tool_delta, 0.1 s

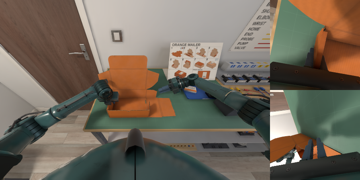R 185 459 454, -85 53 6, 53 85 0, 12. L -152 482 371, -1 94 34, 100 1 1, 9. Base. Head 0 45. Camera 1354, 0 71 71, 100 0 0

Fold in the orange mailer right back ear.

R497487524499503501500 L496500512500499500491 B500500500
